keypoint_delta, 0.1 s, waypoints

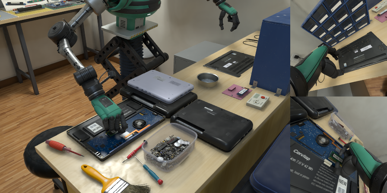R -116 573 723, 5 99 -10, 74 -10 -66, 14, tips 17 27 106, 17 66 108, 6 45 63, -10 43 56, -22 42 51. L 443 422 1425, 2 100 -1, -82 3 58, 40, tips 15 -20 124, 23 -74 125, 6 -74 125, -10 -40 66, -21 -39 60. Base. Camera 584, -1 51 86, 100 2 0

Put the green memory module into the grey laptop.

R500502498511498494489502514t500506498i501494497m500499501r500500500l500500500 L500500500496500502504500497t500501500i500500500m500500501r500500500l501500500 B500500500
